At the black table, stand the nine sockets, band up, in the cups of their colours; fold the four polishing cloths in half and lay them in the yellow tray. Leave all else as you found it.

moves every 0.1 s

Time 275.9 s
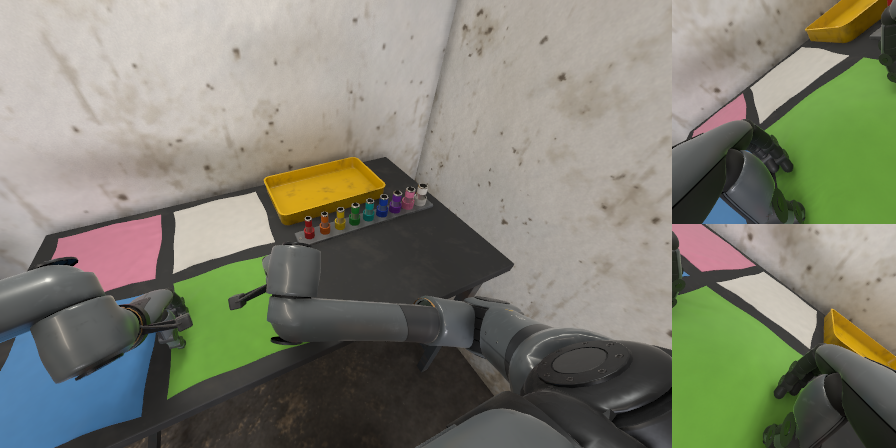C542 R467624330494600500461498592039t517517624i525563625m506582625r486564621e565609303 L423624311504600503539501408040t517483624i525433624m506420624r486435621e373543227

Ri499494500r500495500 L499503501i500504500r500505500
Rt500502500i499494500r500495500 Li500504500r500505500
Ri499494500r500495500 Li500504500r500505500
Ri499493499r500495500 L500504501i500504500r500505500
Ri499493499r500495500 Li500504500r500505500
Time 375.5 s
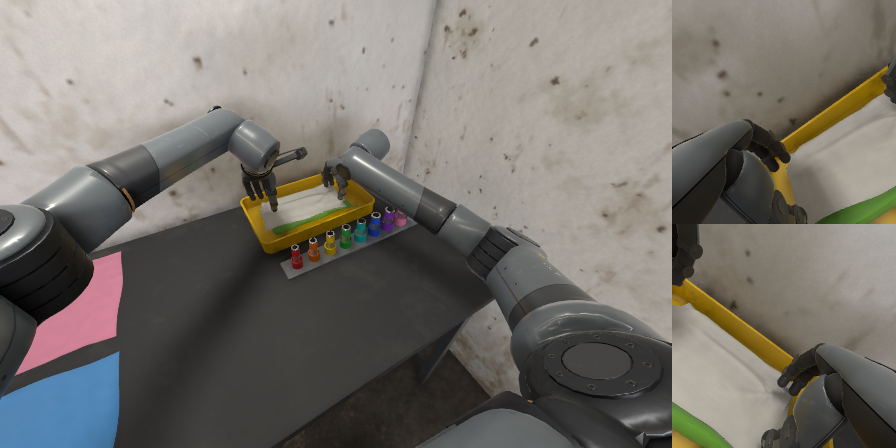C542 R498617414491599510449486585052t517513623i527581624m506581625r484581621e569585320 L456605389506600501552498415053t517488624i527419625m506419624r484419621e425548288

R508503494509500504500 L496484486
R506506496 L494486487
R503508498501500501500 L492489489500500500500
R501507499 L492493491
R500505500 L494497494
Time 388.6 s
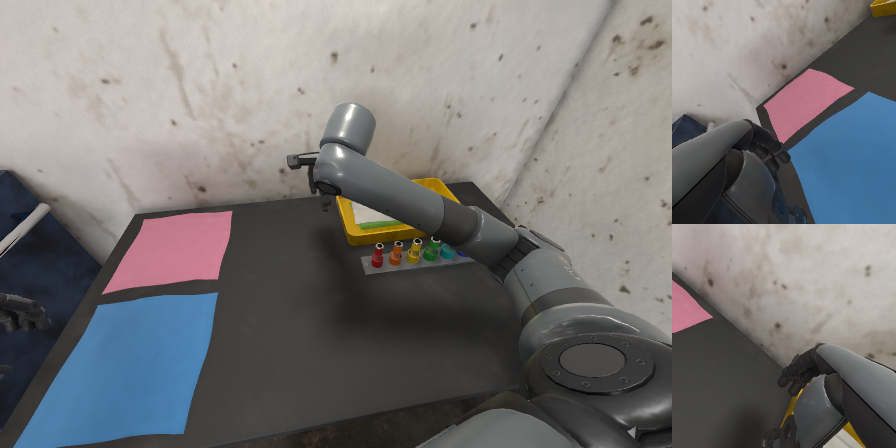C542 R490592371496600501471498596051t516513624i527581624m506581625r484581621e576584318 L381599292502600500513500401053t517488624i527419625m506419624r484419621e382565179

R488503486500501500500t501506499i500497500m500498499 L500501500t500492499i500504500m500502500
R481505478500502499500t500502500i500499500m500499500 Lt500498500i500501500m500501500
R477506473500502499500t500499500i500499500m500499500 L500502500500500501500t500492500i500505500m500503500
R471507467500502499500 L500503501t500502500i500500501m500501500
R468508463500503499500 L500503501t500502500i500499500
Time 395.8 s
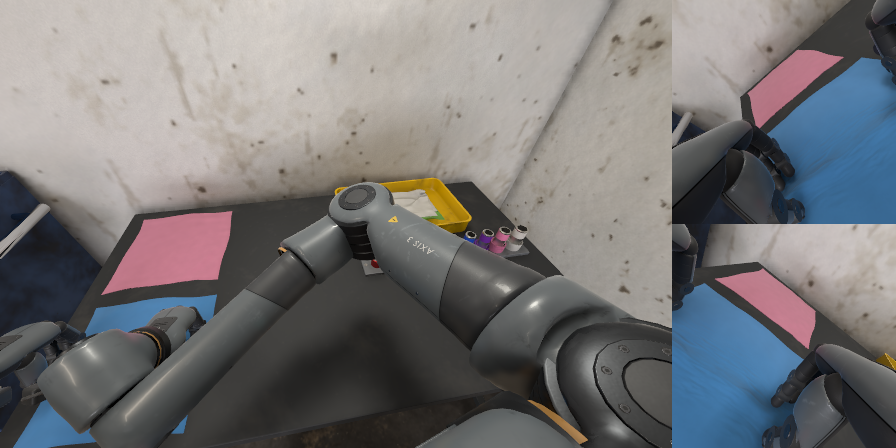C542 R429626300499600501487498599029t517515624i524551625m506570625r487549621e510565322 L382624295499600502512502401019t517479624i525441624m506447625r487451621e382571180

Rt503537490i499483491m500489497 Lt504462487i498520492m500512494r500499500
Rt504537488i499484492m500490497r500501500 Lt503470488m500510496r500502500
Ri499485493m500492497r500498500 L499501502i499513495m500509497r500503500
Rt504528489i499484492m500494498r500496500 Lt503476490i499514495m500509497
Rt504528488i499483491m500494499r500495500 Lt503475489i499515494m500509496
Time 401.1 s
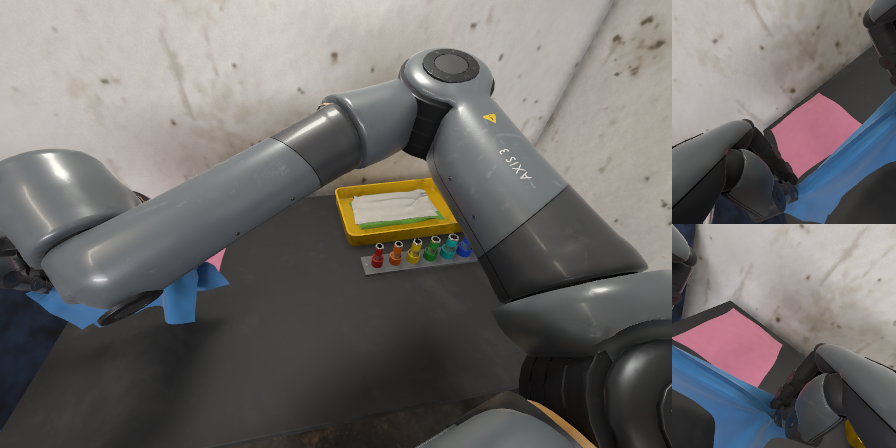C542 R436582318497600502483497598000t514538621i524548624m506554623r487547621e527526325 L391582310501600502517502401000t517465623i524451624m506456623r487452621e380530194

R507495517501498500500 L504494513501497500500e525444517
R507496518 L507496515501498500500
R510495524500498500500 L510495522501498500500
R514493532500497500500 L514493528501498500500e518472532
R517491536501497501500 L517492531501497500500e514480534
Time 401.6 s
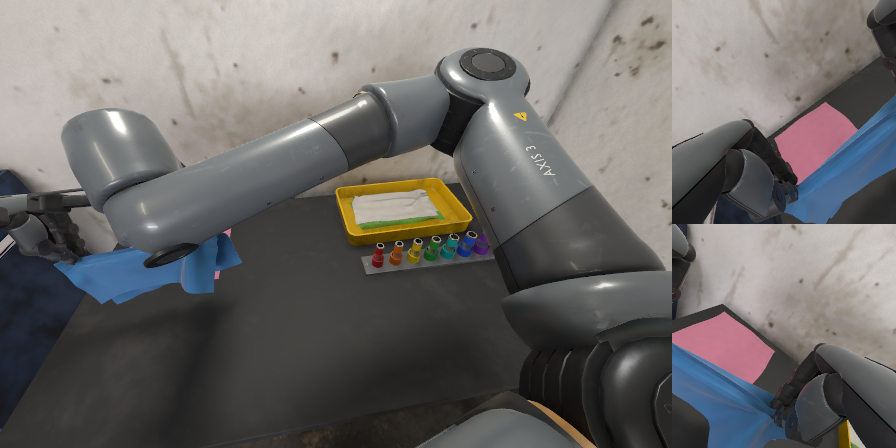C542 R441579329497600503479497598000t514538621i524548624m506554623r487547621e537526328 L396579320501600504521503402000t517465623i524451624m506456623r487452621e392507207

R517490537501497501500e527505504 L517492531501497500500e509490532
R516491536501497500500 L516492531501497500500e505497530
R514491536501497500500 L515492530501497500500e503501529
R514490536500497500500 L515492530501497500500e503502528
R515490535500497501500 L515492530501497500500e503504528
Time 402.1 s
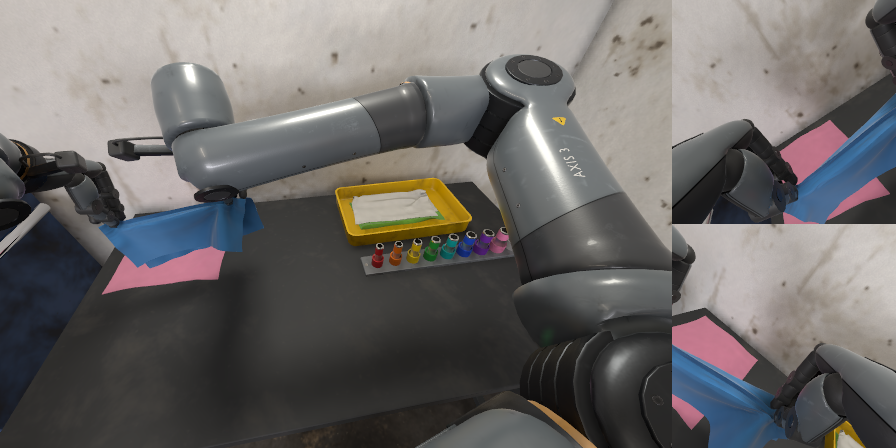C542 R449574350496600503473496596000t514538621i524548624m506554623r487547621e550528329 L405574337501600505527504404000t517465623i524451624m506456623r487452621e396505223

R514491532501497501500 L514493527501497500500e502506526
R512493529501498500500 L512494524e496513522
R509494522501498500500 L509495519501498500500e491519518
R506496516 L505497513e490520513
R504497509500499500500 L502498507e493513507
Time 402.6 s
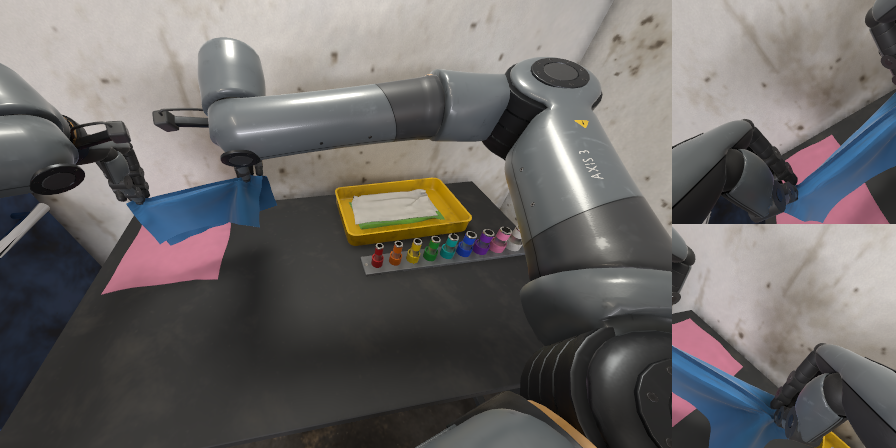C542 R454571362495600504470495595000t514538621i524548624m506554623r487547621e556528328 L411570348501600506530505405000t517464623i524451624m506456623r487452621e394511234

L500499502500499500500e497505502
R501499500
L499500499500500500500
hold
hold
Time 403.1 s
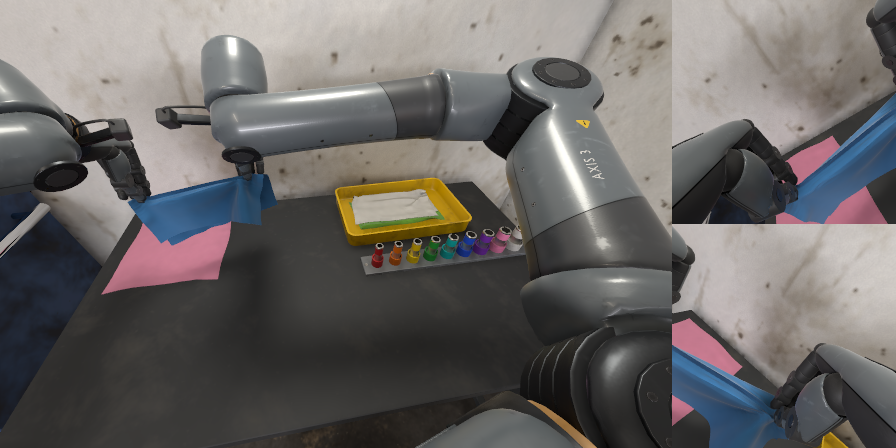C542 R454571362495600504469495595000t514538621i524548624m506554623r487547621e557528328 L411570348501600506531505405000t517464623i524451624m506456623r487452621e393512235

hold
R501500500
hold
hold
hold
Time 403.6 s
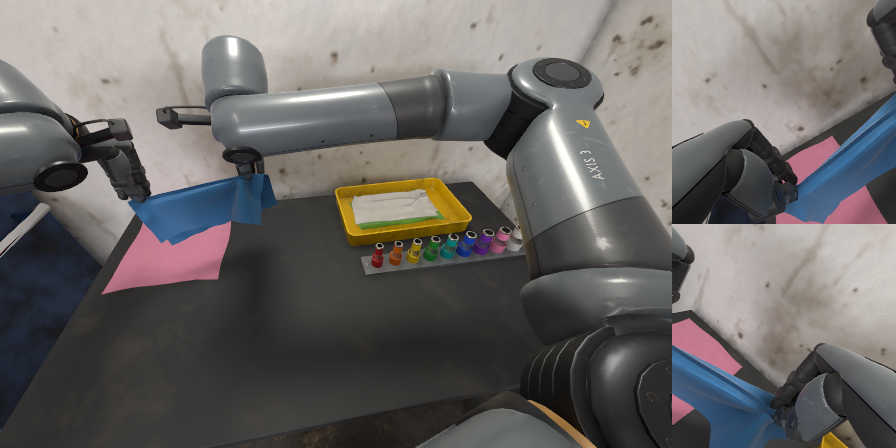C542 R455571362495600504469495595000t514538621i524548624m506554623r487547621e557528328 L411570348501600506531505405000t517464623i524451624m506456623r487452621e393512235

hold
hold
hold
hold
hold
R498501494500501500500 L496502495
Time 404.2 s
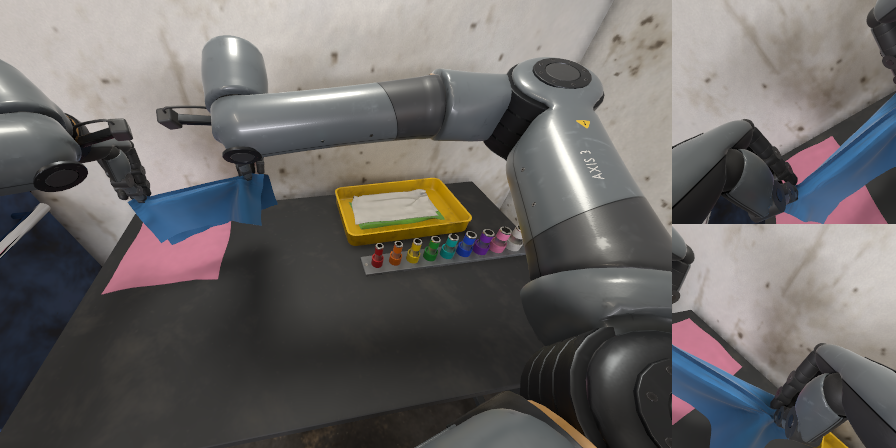C542 R455571362495600504469495595000t514538621i524548624m506554623r487547621e557528328 L411570348501600506531505405000t517464623i524451624m506456623r487452621e393512235

R495502488 L494503489500501500500
R491504480500501500500 L490505482
R488505475500502500500 L487506478499502499500
R486506470499502500500 L485507474499503499500e490503474
R485507468499503500500 L484508471499503500500e490503471
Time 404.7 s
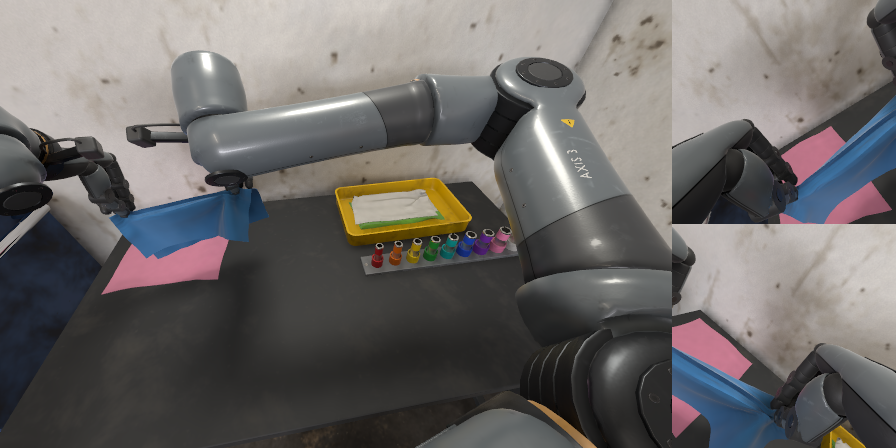C542 R450573352495600504472495596000t514538621i524548624m506554623r487547621e552528328 L406573339502600505528505404000t517464623i524451624m506456623r487452621e389514225

R485508467499503500500 L484508470499503500500
R485508466499503500500 L484508470499503499500
R484508466499502500500 L484508470499503499500e492509469
R485508467499502500500 L485508472499503499500e493511470
R486508467499503500500 L485508472
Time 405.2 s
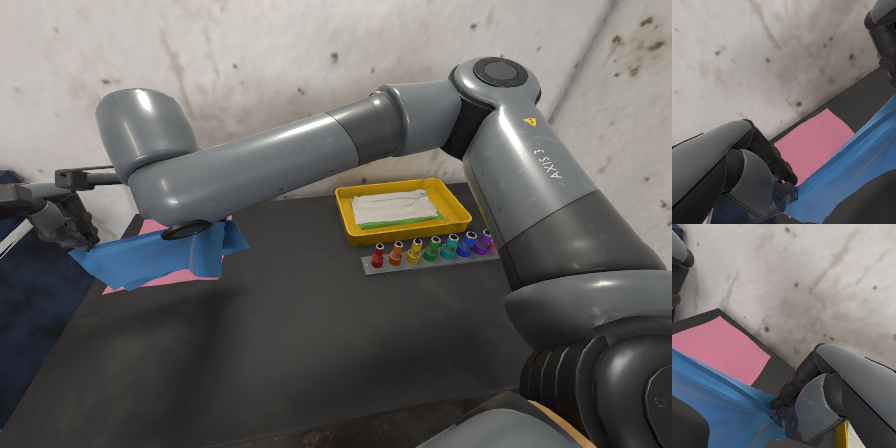C542 R441578334495600502477496597000t514538621i524548624m506554623r487547621e540528329 L397577324503600504523504403000t517464623i524451624m506456623r487452621e384519209

R485508466499503500500 L485509471499502500500
R484507466499503500500e472497494 L485508471499503500500
R485507467 L484508471499503499500
R487507470500502500500 L486507474499503499500
R488506474499502500500 L488506477
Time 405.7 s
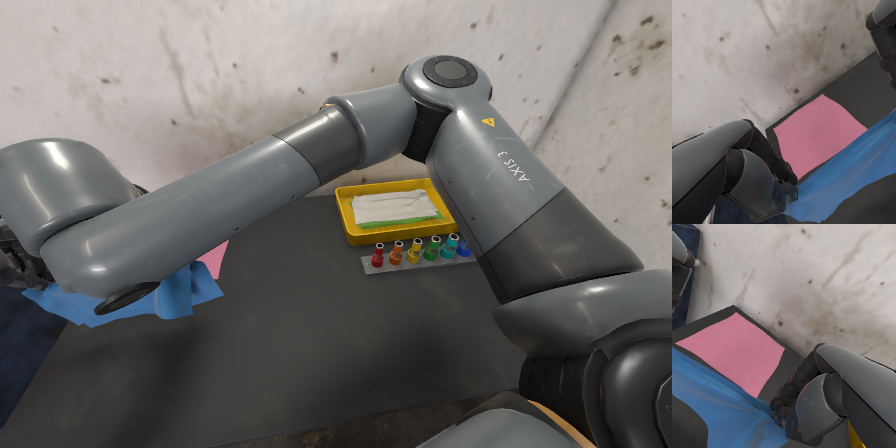C542 R434581317495600502482497598000t514539621i524548624m506554623r487547621e526528326 L389581308504600503518503402000t517464623i524451624m506456623r487452621e381530193

R491504480499502500500 L491505483499502500500
R493504485 L494504488
R497502492 L497501494
L499500498
hold
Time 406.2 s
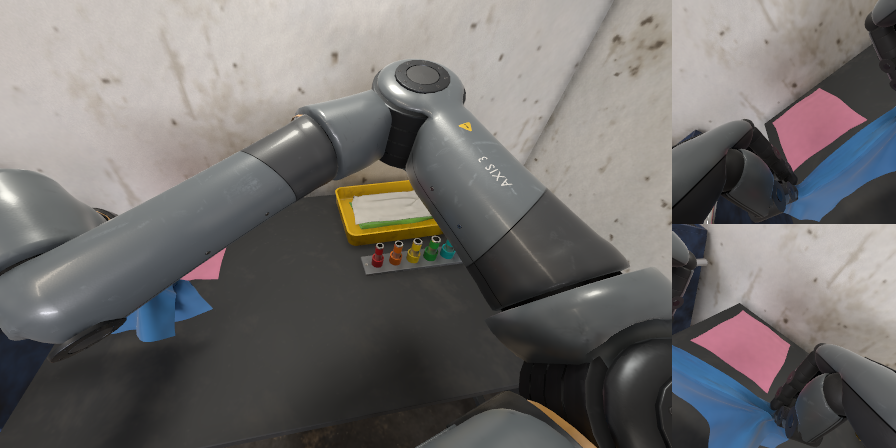C542 R431583310495600501484498599000t514539621i524548624m506554623r487547621e520528324 L386583303504600503516502401000t517464623i524451624m506456623r487452621e381535187

hold
hold
R499500500
hold
hold
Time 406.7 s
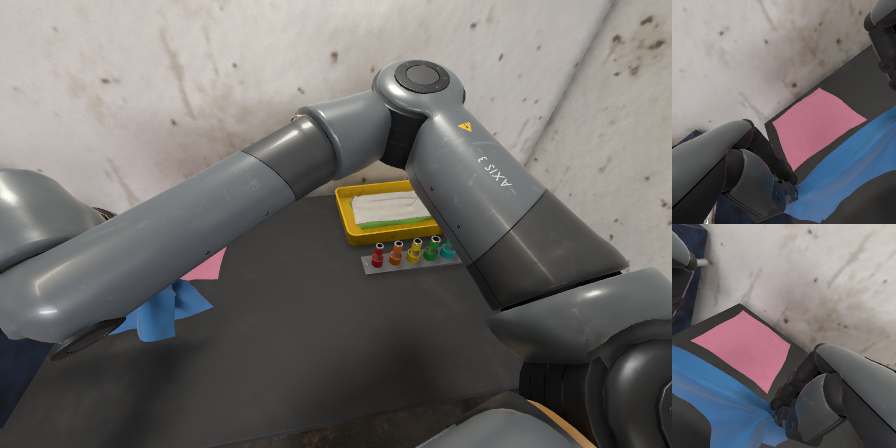C542 R430583310495600501483498599000t514539621i524548624m506554623r487547621e520528324 L386583303504600502516502401000t517464623i524451624m506456623r487452621e381535187

hold
hold
L500500499
hold
hold
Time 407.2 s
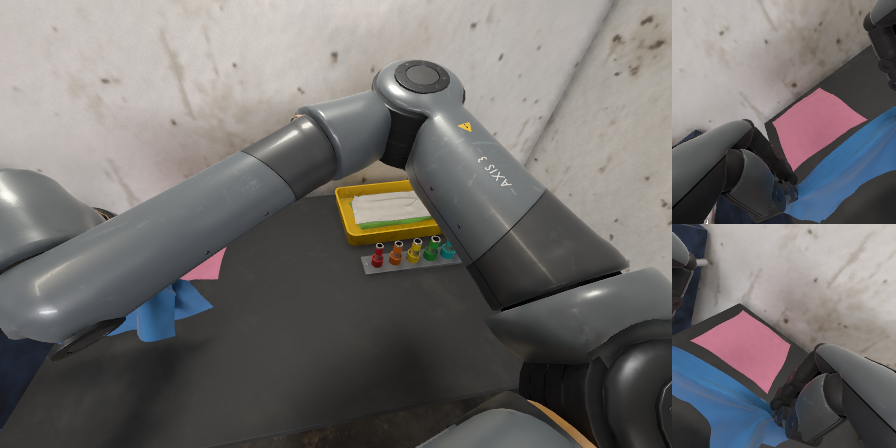C542 R430583310495600501483498599000t514539621i524548624m506554623r487547621e520528324 L386583302504600502516502401000t517464623i524451624m506456623r487452621e381535187

hold
hold
hold
hold
hold
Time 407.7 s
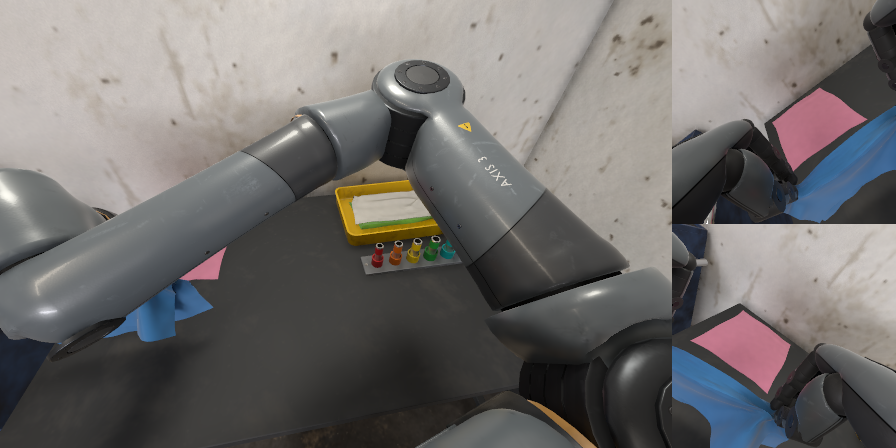C542 R430583310495600501483498599000t514539621i524548624m506554623r487547621e520528324 L386583302504600502516502401000t517464623i524451624m506456623r487452621e381535187

hold
hold
hold
hold
L500499500e498505500
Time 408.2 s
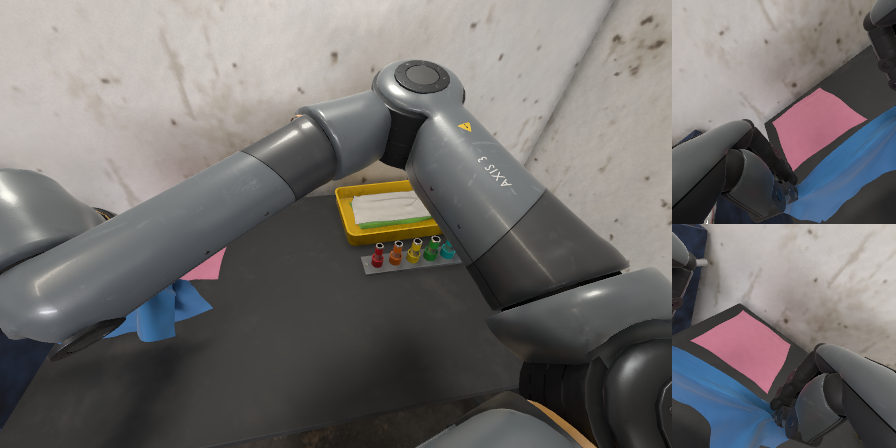C542 R430583310495600501483498599000t514539621i524548624m506554623r487547621e520528324 L386583302504600502516502401000t517464623i524451624m506456623r487452621e381535187

Le497509500
R501500500 Le496513501
L500501500e496515501
Le496516501
Le495521502
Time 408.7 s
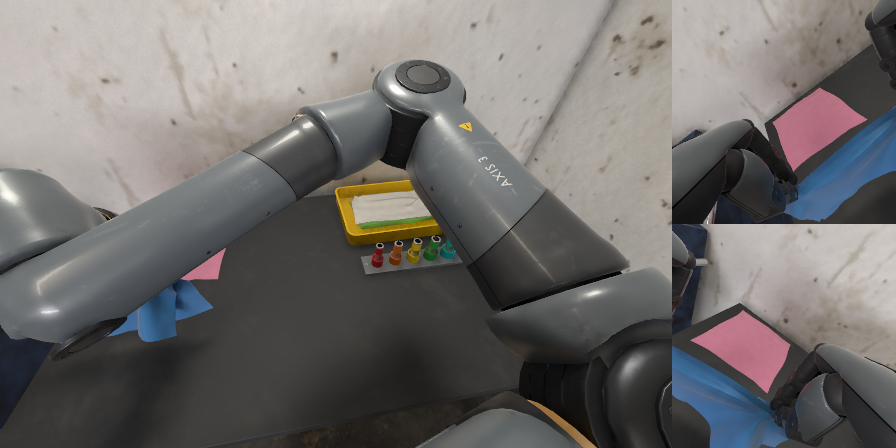C542 R431583310495600501483498599000t514539621i524548624m506554623r487547621e520528324 L386583302504600502516502401000t517464623i524451624m506456623r487452621e379542187

Le495525502
Le495530504
Re499501500 Le495537507
Le496541511
Re499497499 Le499542513
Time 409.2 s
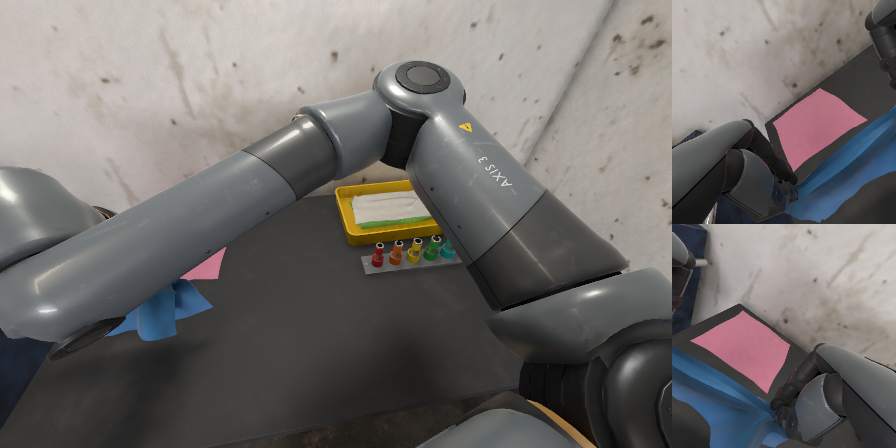C542 R431582310495600501483498599000t514539621i524548624m506554623r487547621e520528324 L386583303504600503516502401000t517464623i524451624m506456623r487452621e376559191

Le501543516
Le504542519
L501500500e506543522
R500500500 Le509541524
Le511537523
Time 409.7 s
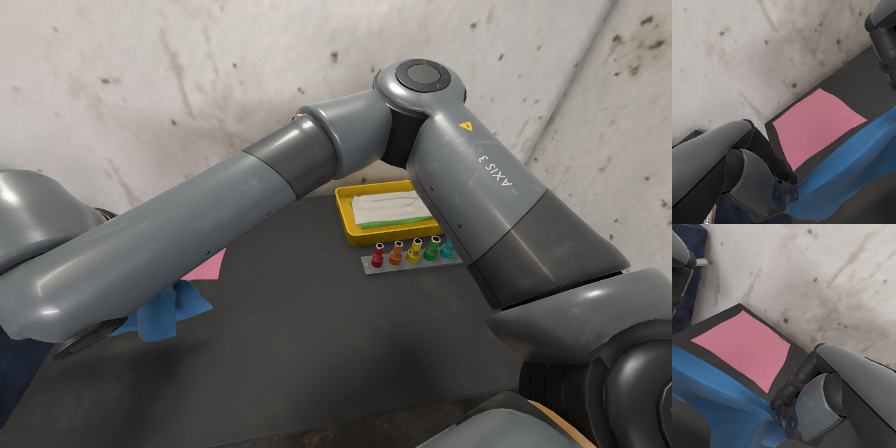C542 R430583310495600501483498599000t514539621i524548624m506554623r487547621e520528324 L386583303505600503516502401000t517464623i524451624m506456623r487452621e379583201

hold
hold
hold
hold
hold
hold
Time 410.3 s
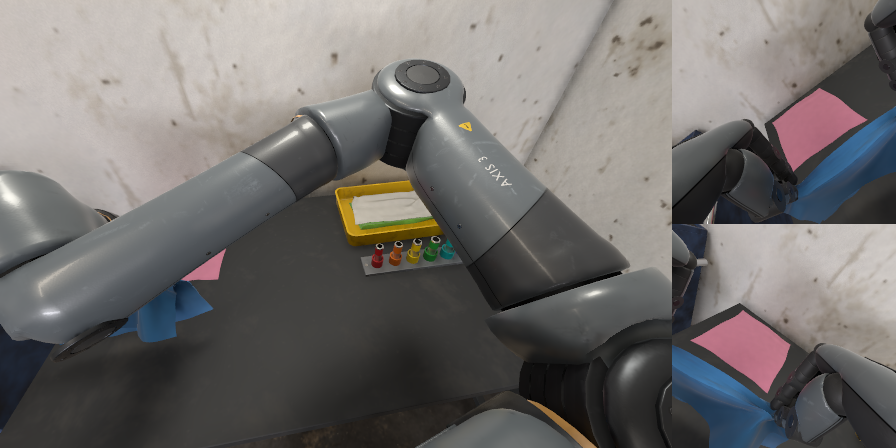C542 R430583310495600501483498599000t514539621i524548624m506554623r487547621e520528324 L386583303504600503516502401000t517464623i524451624m506456623r487452621e381588204

B500500498
B500500489
B500500473
L501500501 B500500455
R502500502500501500500 L502500502 B500500441
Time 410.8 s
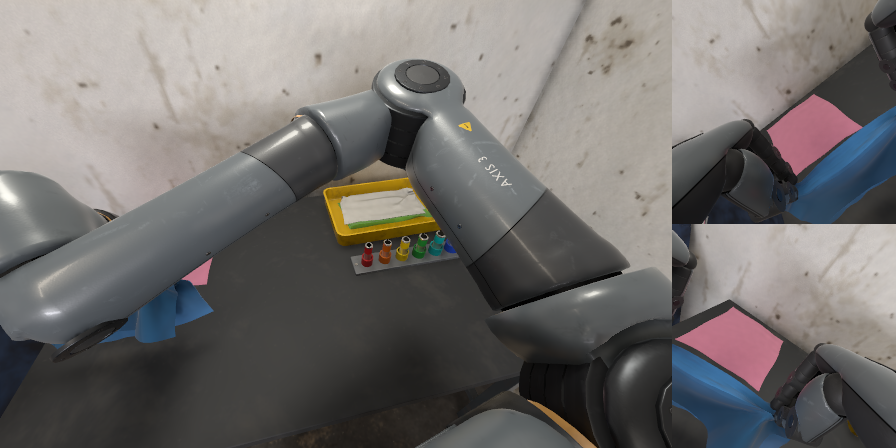C542 R431583310495600501483498599000t514539621i524548624m506554623r487547621e520528324 L386584303505600503516502401000t517464623i524451624m506456623r487452621e381588204

B500500434
L501499501 B500500431
B500500433
B500500439
B500500451
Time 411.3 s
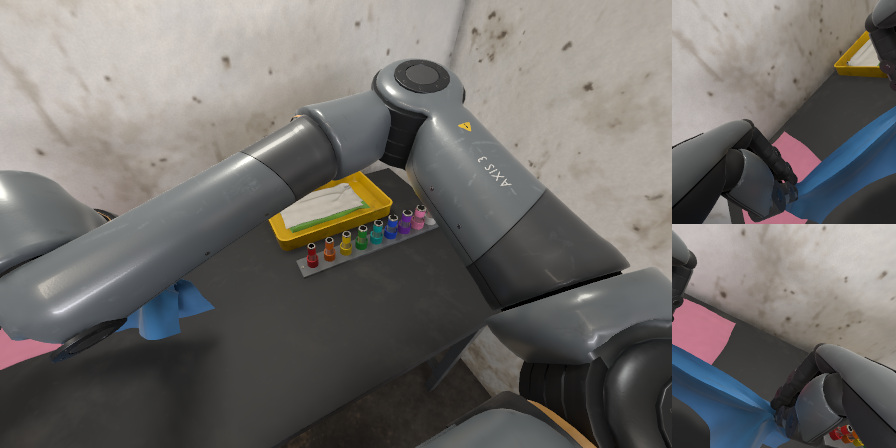C542 R431583310495600501484498599000t513539621i524548624m506554623r487547621e520528324 L386583303504600502516502401000t517464623i524451624m506456623r487452621e381588204

L500500499 B500500468
B500500486
R498499498 L498500497
hold
R500500499
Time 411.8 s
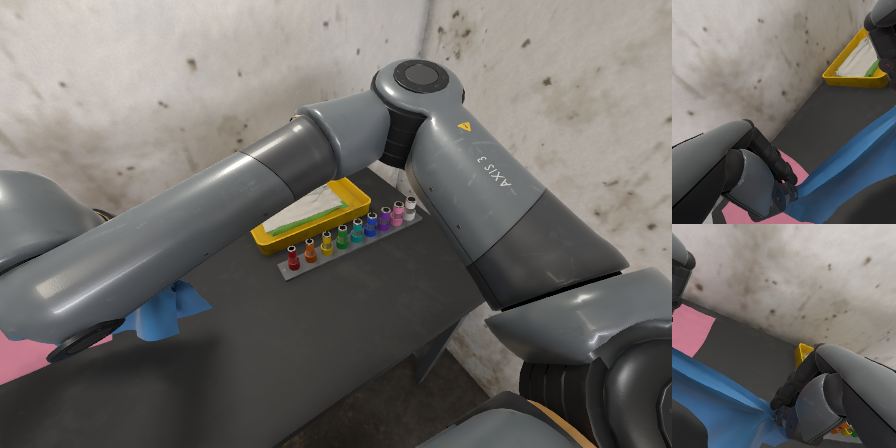C542 R430583310495600501484498599000t513539621i524548624m506554623r487547621e520528324 L386583302504600502517502401000t517464623i524451624m506456623r487452621e381588204

hold
hold
hold
hold
hold
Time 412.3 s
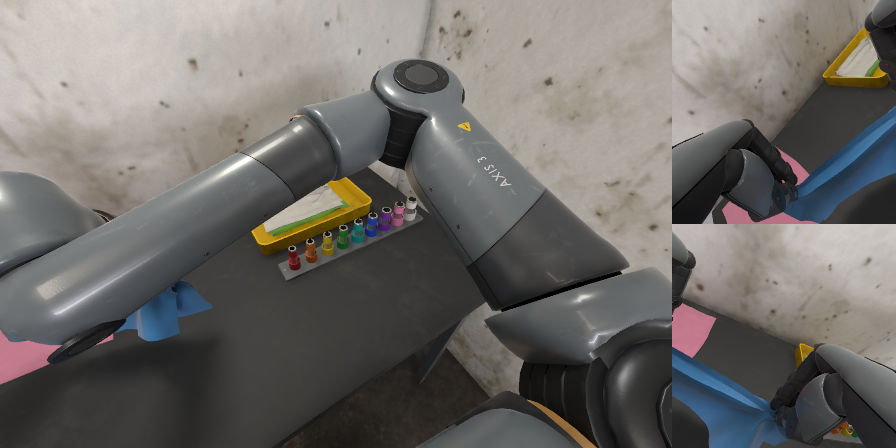C542 R430583310495600501484498599000t513539621i524548624m506554623r487547621e520528324 L386583302504600503516502401000t517464623i524451624m506456623r487452621e381588204

hold
hold
hold
hold
hold
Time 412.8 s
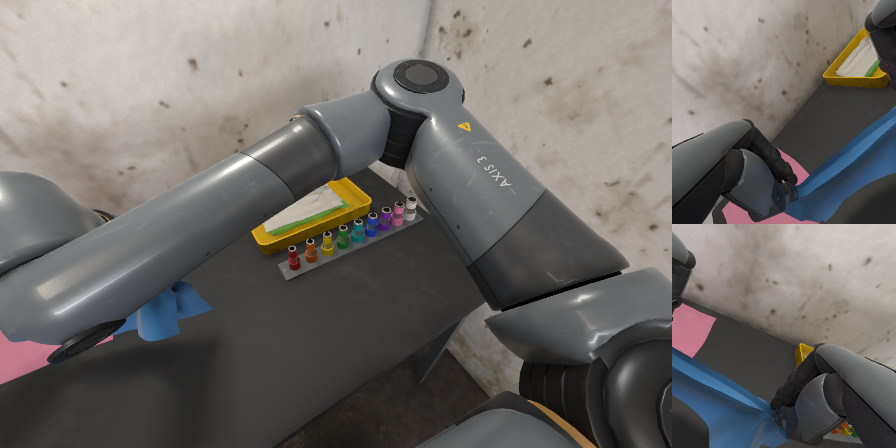C542 R430583310495600501484498599000t513539621i524548624m506554623r487547621e520528324 L386583302504600503516502401000t517464623i524451624m506456623r487452621e381588204

R503498506500499500500 L503498504500499500500
R506496513500498500500 L507496509500498500500
R509493520500497500500 L510493515500497500500
R512492525500496500500 L513491520500496500500
R514490530501496500500 L515490524501496501500
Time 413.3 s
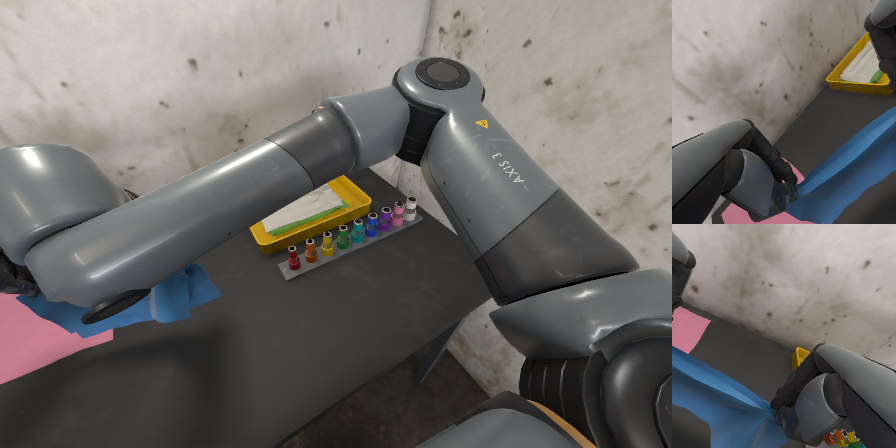C542 R434581317495600501480498598000t513539621i524548624m506554623r487547621e527528326 L390581308505600503521502402000t517464623i524451625m506456623r487452621e379585210

R515488534501495500500 L517489526501495501500
R515488535500495501500 L518488527501495500500
R516488536500495501500e531498503 L518488527501495500500
R516488536501494500500e529497501 L518489527500495500500
R516488535501494500500e528500501 L518489527500494500500
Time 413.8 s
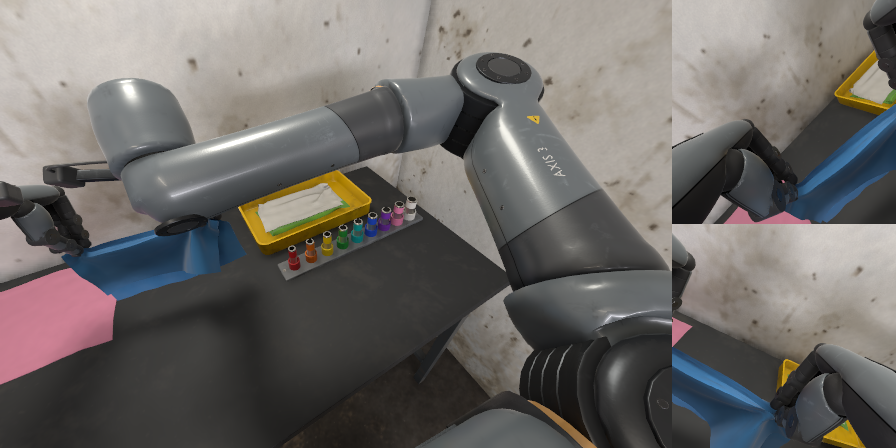C542 R442575336495600502470497595000t513539621i523547624m506554623r487547621e543527328 L399575323504600503529502404000t517464623i524451625m506456623r487452621e376578227

R517489535501495500500m500494497e526501500 L519489527501494500500
R518491535500495500500e526501499 L520491526501495501500
R521493533500495500500 L522493526501496501500
R523494533500496500500 L525494527501496500500
R526497531501497500500 L527497526501496500500
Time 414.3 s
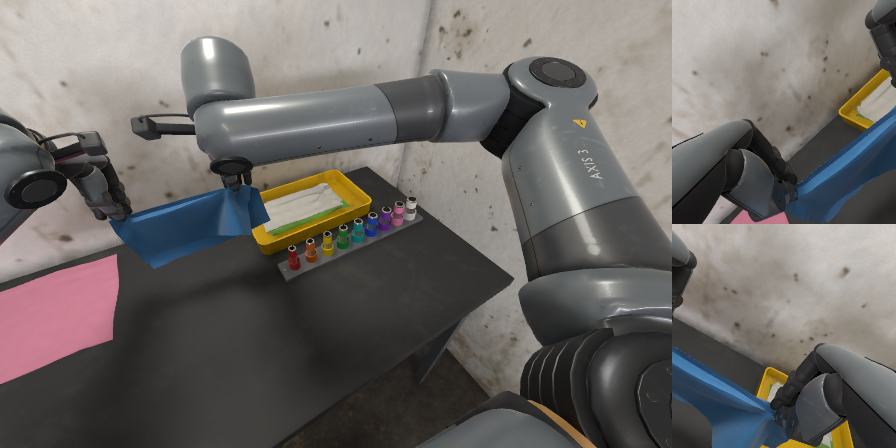C542 R452570354495600501462497592000t513539621i523547624m506554623r487547621e556529328 L411570337503600504538503408000t517464623i524451625m506456623r487452621e381573246

R527500530501497501500 L529500526501497500500
R528502529500497501500 L530502524500497500500
R528502529500497500500e523502494 L530502524500497500500
R528501528500497500500e522500493 L530502524501497500500
R529502528500497500500e520501493 L530502524501497500500
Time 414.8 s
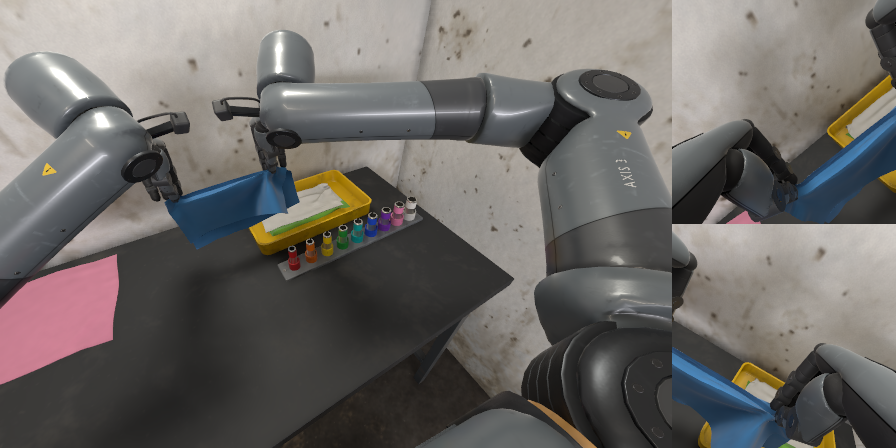C542 R467571370494600501456496590000t513539621i523547624m506554623r487547621e570531325 L427571351502600505544503410000t517464623i524451625m506456623r487452621e390570262

R529502528500497500500 L530502524500497500500
R529502529 L530502524500497500500
R528502529500498500500 L529502524
R528502528501497500500 L529502524501498500500
R528502527501497500500 L529502524501497500500
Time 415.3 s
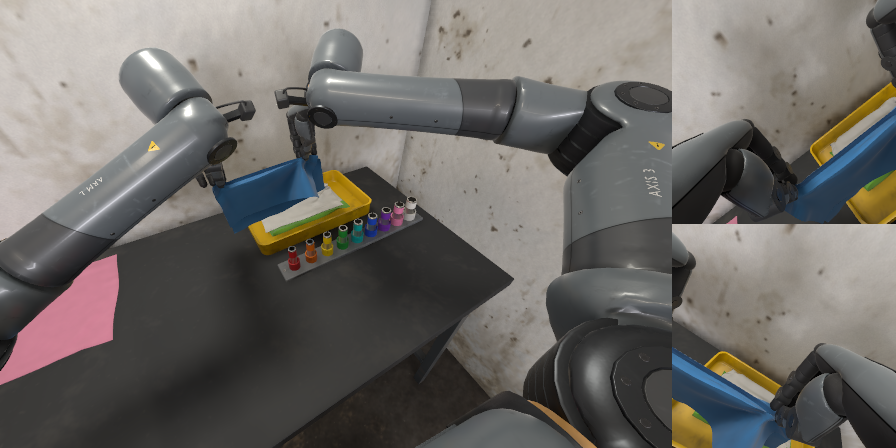C542 R482572385494600501452496588000t513539621i523547624m506554623r487547621e578533322 L443572364502600505548503412000t517464623i524451625m506456623r487452621e403567276

R528502527500497500500 L529502523501497500500
R527504526500497500500 L528504522500497500500
R526506523500497500500e507500496 L526506520500497500500e525491515
R523509517 L523510514e519495510
R520511512 L520512509
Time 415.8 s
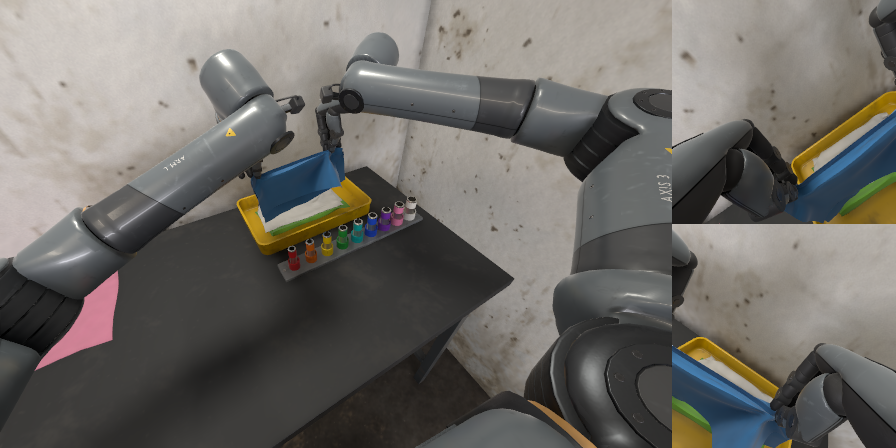C542 R496575398494600501448496585000t513539621i523547624m506554623r487547621e582534319 L458575374502600505552503415000t517464623i524451625m506456623r487452621e417562284

R516514506 L515514505
R513514503 L511514503
R509512501 L508513501
R507508500 L506509500
R504503500 L503505499
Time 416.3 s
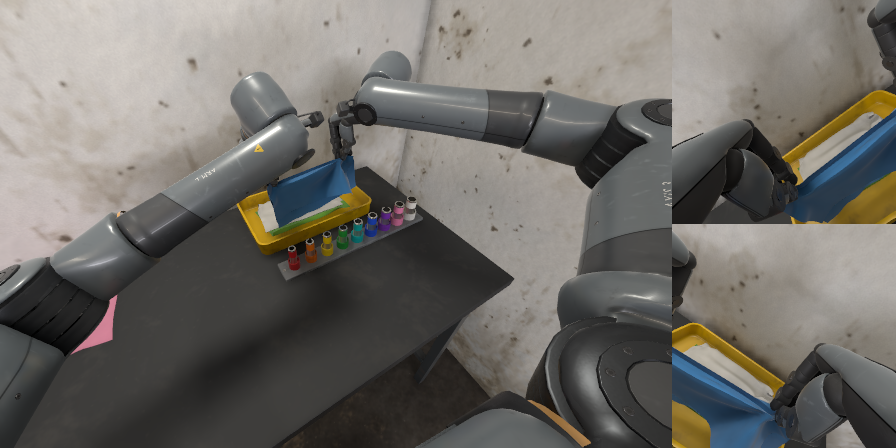C542 R502582400494600501448497585000t513539621i523547624m506554623r487547621e586536318 L464581376502600505552503415000t517464623i524451625m506456623r487452621e421564286

R501501500
hold
hold
L499500500
hold
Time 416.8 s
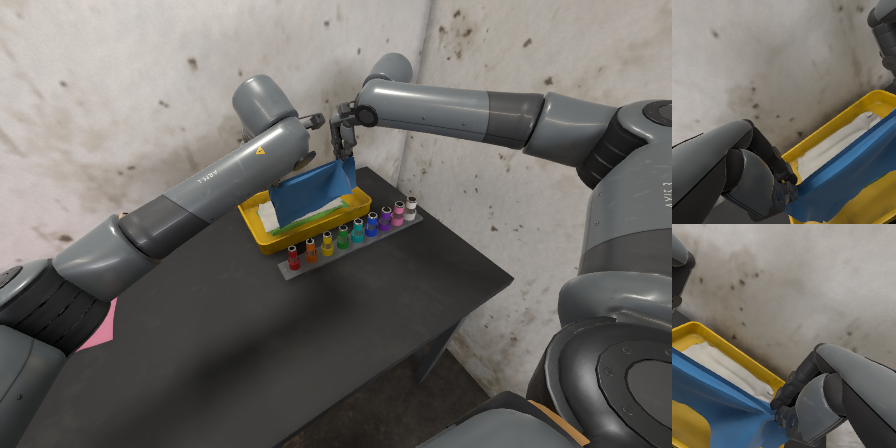C542 R502582400494600501448497585000t513539621i523547624m506554623r487547621e586536318 L464582376502600505552503415000t517464623i524451625m506456623r487452621e421565286

hold
hold
hold
hold
R500503500 L499501499
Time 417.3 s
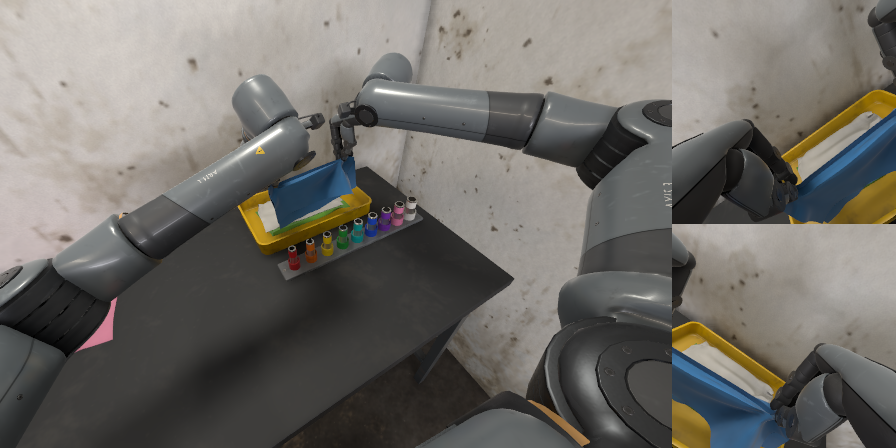C542 R502582400494600501448496585000t513539621i523547624m506554623r487547621e586536318 L464582376502600505552503415000t517464623i524451625m506456623r487452621e421565286

R500506500 L499503499
R500510499 L499506500
R499512499 L500508500
R499515500 L500509500501499500500
R499517500 L499509500
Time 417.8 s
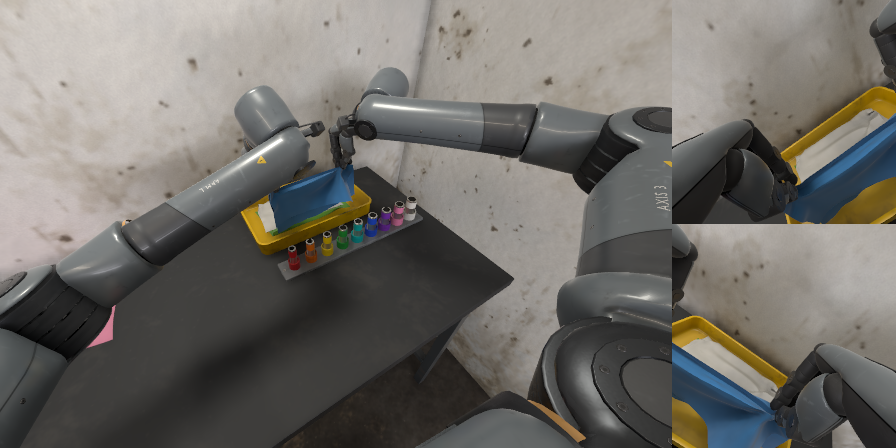C542 R502587400494600501448497585000t513539621i523547624m506554623r487547621e586538318 L464585376502600505553504415000t517464623i524451625m506456623r487452621e421567285

R499518500 L499510500500500500500
R498517500501499500500 L498511501
R497517503 L497512503
R496516505 L496513505
R495515508 L495514508501500501500
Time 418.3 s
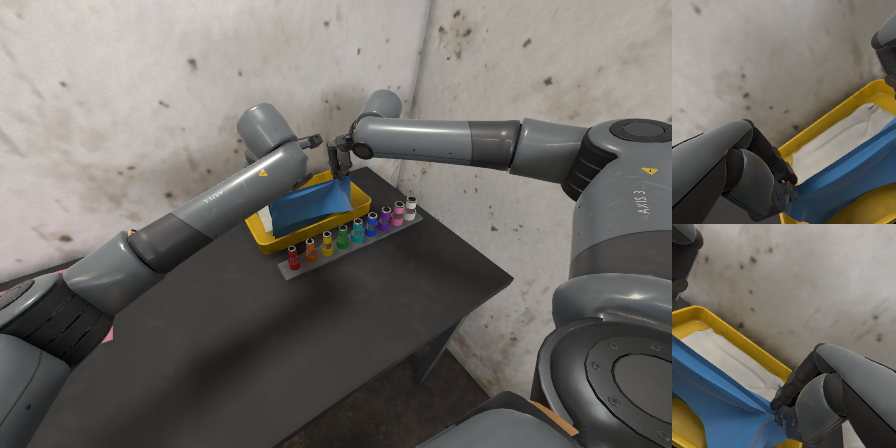C542 R500597401494600501447496585000t513539621i523547624m506554623r487547621e585541320 L463592378502600506553504415000t517464623i524451625m506456623r487452621e420570284

R494514510501500500500 L493514510
R493513511 L493514511
R493512512501500501500e489504507 L492514511501500500500
R493511512 L492514512
R492510512501500501500 L492514512502500501500
